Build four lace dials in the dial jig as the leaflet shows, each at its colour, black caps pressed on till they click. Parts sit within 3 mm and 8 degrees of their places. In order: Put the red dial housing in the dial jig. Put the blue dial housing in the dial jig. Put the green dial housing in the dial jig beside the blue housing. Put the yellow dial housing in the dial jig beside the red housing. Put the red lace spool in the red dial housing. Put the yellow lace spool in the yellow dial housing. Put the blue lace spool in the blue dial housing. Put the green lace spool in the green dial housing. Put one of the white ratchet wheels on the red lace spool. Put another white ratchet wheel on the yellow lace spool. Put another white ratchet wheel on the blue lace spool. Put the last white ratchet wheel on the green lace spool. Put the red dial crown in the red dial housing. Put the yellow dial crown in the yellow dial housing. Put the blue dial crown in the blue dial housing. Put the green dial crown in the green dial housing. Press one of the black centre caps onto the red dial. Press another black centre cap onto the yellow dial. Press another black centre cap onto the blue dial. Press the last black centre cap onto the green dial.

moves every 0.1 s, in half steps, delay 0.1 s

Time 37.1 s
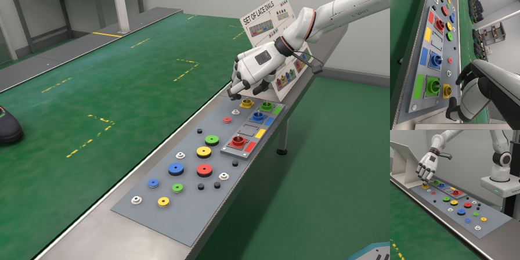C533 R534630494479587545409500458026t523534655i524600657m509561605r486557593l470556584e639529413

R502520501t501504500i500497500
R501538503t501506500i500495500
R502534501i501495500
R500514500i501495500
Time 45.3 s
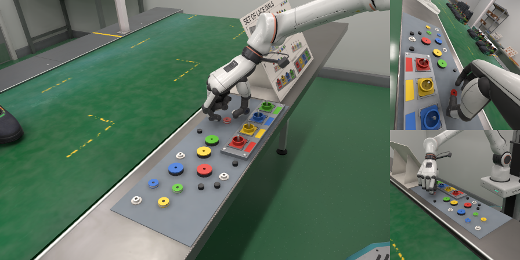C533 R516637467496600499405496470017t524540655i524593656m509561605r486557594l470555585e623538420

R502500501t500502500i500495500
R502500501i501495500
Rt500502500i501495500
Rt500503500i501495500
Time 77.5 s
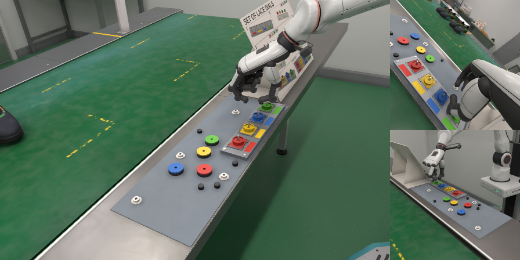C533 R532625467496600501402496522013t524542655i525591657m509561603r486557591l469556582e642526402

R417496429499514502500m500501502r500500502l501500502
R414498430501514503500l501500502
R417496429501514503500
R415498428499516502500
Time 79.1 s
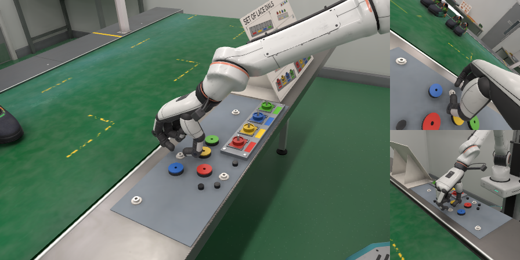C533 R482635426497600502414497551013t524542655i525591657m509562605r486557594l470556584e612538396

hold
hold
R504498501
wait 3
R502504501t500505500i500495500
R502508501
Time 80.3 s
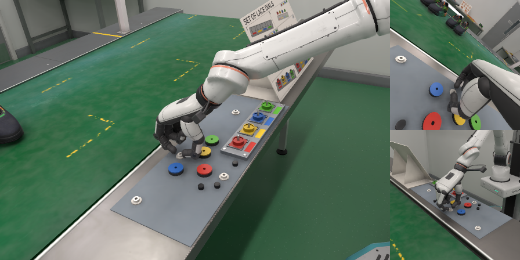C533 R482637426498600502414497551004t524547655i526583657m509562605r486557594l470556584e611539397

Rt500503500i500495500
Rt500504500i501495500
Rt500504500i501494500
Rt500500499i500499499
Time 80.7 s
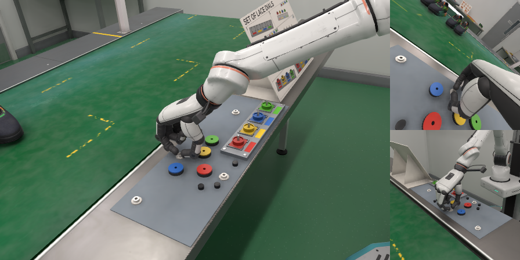C533 R482637427497600502414497551000t524550655i526579658m509562605r486557594l470556584e611538397

Rt500501499i500498498m500500498r500500498l500500498
Rm500500496r500500496l500500497
Rt501504499i501497499m500500495r500500496l500500496
Rm500500496r500501496
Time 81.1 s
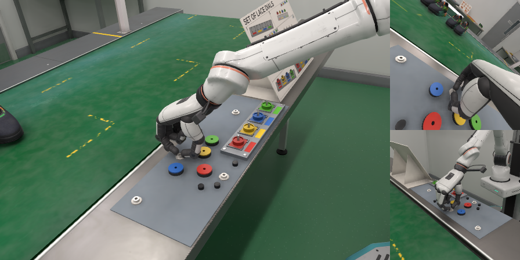C533 R482637427497600502414497551000t524550655i526578657m509562603r486557592l470556583e611538397

R502492501
R504484499
R508468501
R514454503
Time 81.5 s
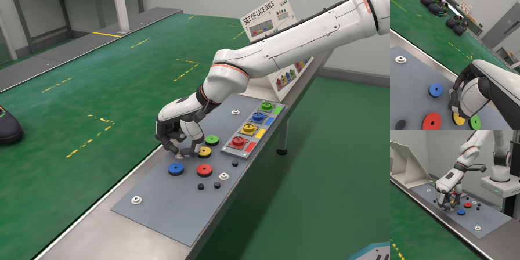C533 R482636427497600502414497551000t525550655i527578657m509562599r486558588l470556580e612538396

R533450507500502500500
R557454511
R577466516
R589480518500500500500
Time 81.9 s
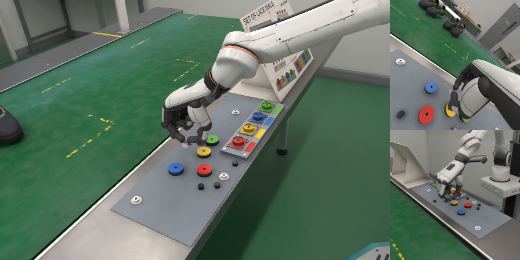C533 R491625428497600502414496552000t525550655i527578657m509562599r486558588l470556580e624531395

R595492518
R595498518
R593500517
R583502516
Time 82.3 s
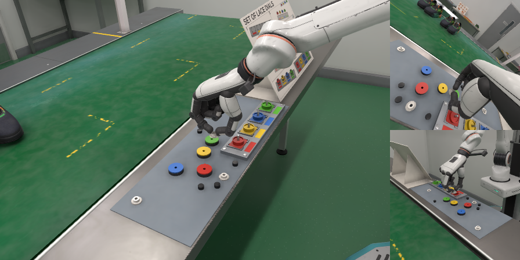C533 R511624432496600502414496552000t525550655i527578657m509562599r486558588l470556580e641525393

R559508512
R535512508
R516508503
hold
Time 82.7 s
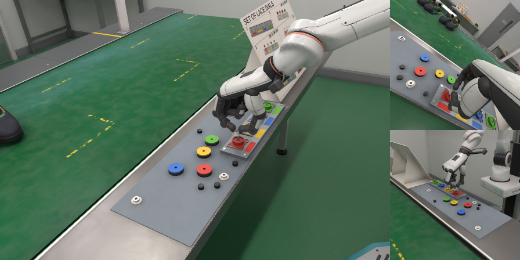C533 R522626435496600502414496551000t525550655i527578657m509562599r486558588l470556580e647524392

hold
hold
R501498503
R502500505
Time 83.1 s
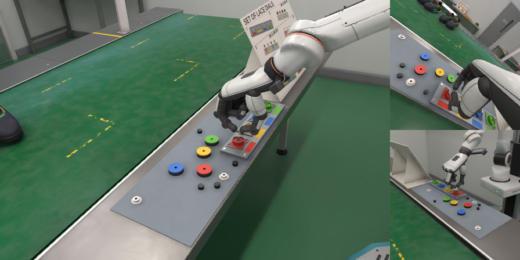C533 R522626435497600502414497552000t525550655i527578657m509562599r486558588l470556580e646524392

hold
R503502503
R504504501
R502506501
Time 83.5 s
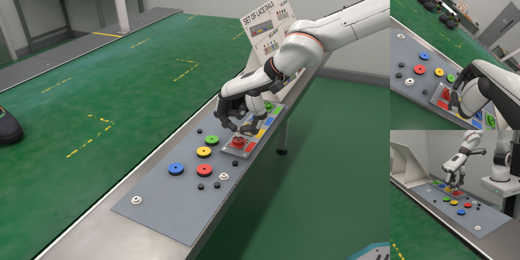C533 R522626435497600502414497552000t525550655i527578657m509562599r486558588l470556580e646524392

R503508499
R503510499
R502512501
R502512501
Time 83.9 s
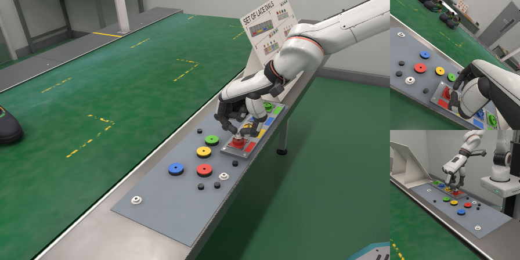C533 R522629435497600502414497552000t525550655i527578657m509562599r486558588l470556580e645524392

R502512501
R502508501
hold
hold
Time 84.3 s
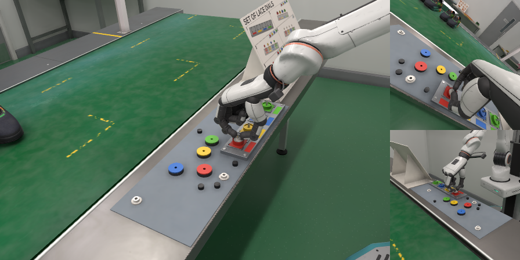C533 R522631435497600502414497552000t525550655i527578657m509562599r486558588l470556580e644524393

hold
Rm500500499r500500499l501501499
Rt500501499i500499499
R502496501t500499500i500501500m500500501r500500501l500500501
R502494501m500500501r500500501l500499501
R501490503t500498500i500502500
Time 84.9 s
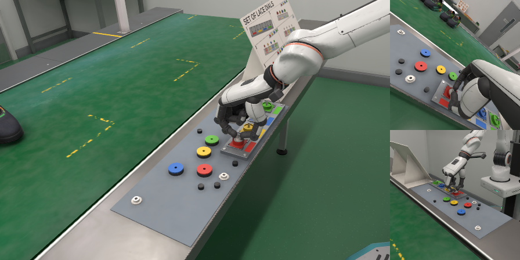C533 R522631435497600502414497552000t524550655i527579657m509562599r486558589l469556580e645524393

R502484511500504500500t500494500i499508500m500500502r500500502l500500502
R504478525500510500500t500492500i498511500m500500503r500500503
R505480553500520500500t500495500i498509500m499500505l500500503
R506484580500530500500t500499499i499504499m499500503r499500503
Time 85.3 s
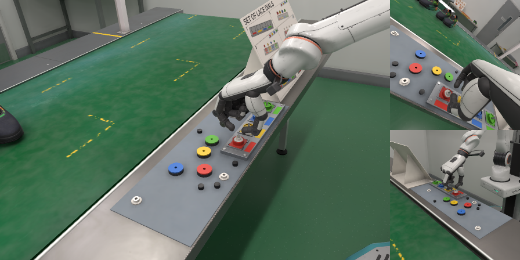C533 R522627441497600502419497558012t524543655i525589657m509562603r486558591l469556582e645524393

R509492596500536500500m500500502l501500502
R508496600500538500500t500501500m500500501r500499502
R508502598502538501500
R508506598503536499500m500500501
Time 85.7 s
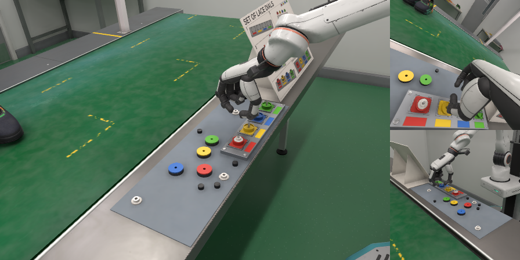C533 R524626462498600501438497578011t524543655i525590656m509562605r486557594l470556584e638526398

R508516594503536499500
R506526580503534499500
R505536554504526499500
R503536528504516501500
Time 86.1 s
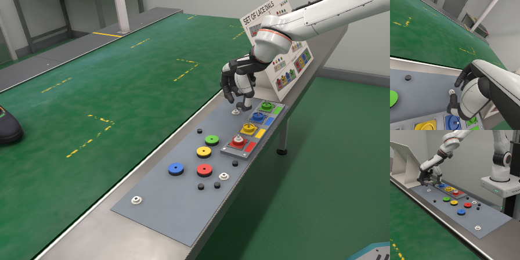C533 R525631478499600502456498590011t524544655i525590656m509562605r486557594l470556584e631529404

R503522510
R504506501502502501500
hold
hold
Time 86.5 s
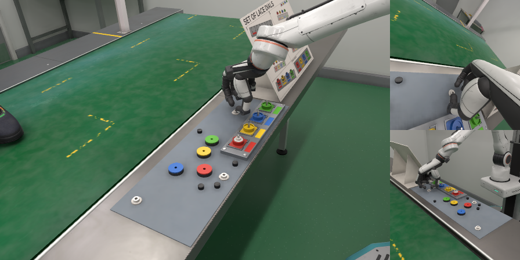C533 R525635481498600503461497592011t524543655i525590656m509562605r486557594l470556584e628531406

hold
hold
R501500498
hold
hold
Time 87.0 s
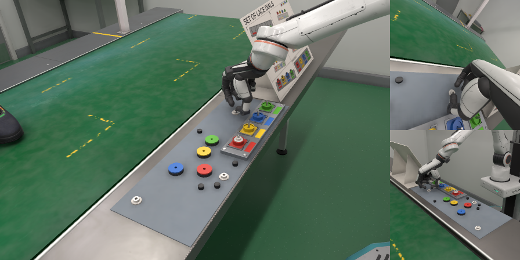C533 R525635480498600503461497592011t524544655i525590656m509562605r486557594l470556584e628531405

hold
R500502500t500505500i500495500
R500510500
R501510498i500495500
R503504499t500502500i501495500
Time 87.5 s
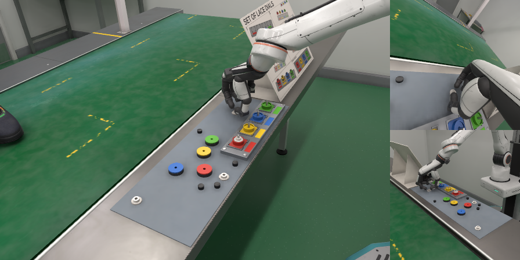C533 R524637480499600503461497592005t524548655i525586657m509562605r486557594l470556584e627531406

Rt500502500i501495500
R502498501t500503500i501495500
Rt500503500i500495500
Rt500504500i500495500
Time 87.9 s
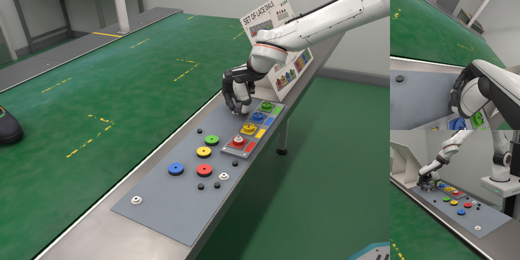C533 R524637480498600503461497592000t524551655i526580657m509562605r486557594l470556584e627532406

Rt500500499i500499499
Rt500501498i500498498m500500497r500501497l500500498
Rm500500496r500500496l500500497
Rt500503499i500497499m500500495r500500496l500500496
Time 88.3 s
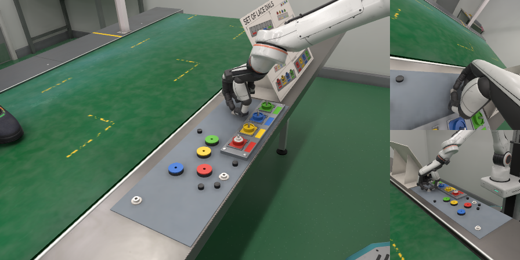C533 R524637480498600503461497592000t524550654i526580657m509562603r486557592l470556582e627532406

R503492499m500500496r500501496
R503484499
R503466497500494500500
R504452489500488500500
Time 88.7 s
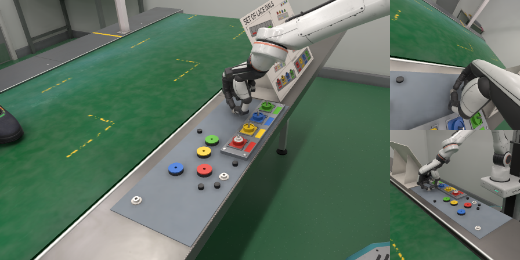C533 R524634480498600503459497591000t524550655i526580657m509562599r486558588l469556580e629531405

R509448469500482500500
R514454446500476500500
R518468424500470500500
R521484410500468500500
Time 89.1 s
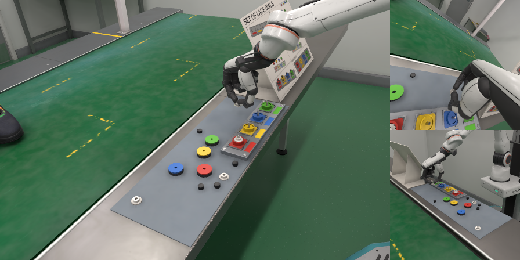C533 R527624469498600504444496583000t524550655i526580657m509562599r486558588l469556580e638526399

R521496408498468499500
R520502416498470499500
R516508442498480499500
R509512467496490499500
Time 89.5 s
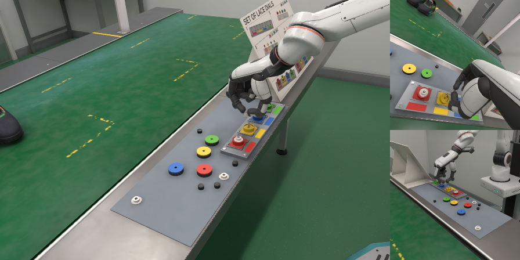C533 R531624452497600504428495569000t524550655i526580657m509562599r486558588l469556580e648524393

R505510487
hold
hold
R502498501499500502500
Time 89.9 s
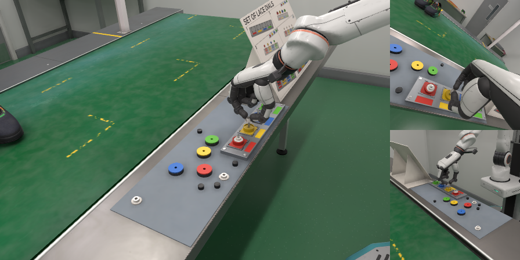C533 R531626450498600503427497568000t524550655i526580657m509562599r486558588l469556580e649524393

hold
hold
R501500498
R501502496
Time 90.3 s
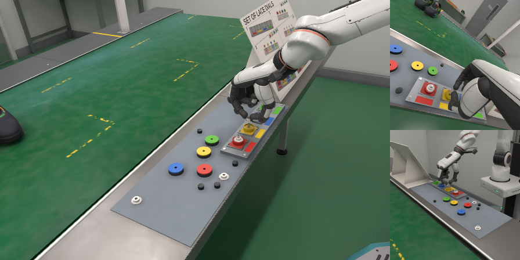C533 R531626450497600502427496568000t524550655i526580657m509562599r486558588l469556580e649524393

R501506498
R500506500
R502508501
R503512499
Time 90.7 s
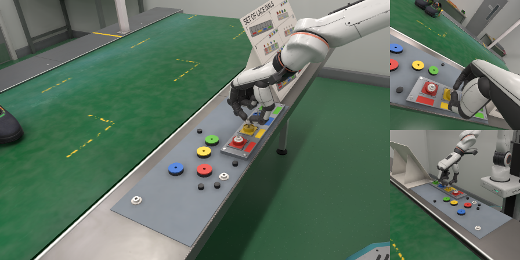C533 R531628450497600502427496568000t524550655i526580657m509562599r486558588l469556580e648524393

R503512499
R502512501
R502510501
R502508501
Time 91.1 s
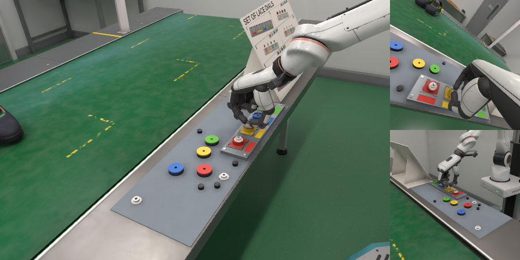C533 R531631450497600502427496568000t524550655i526580657m509562599r486558588l469556580e647524393

hold
hold
hold
Rt500501500i500498499
R501496498t500501500i500499500
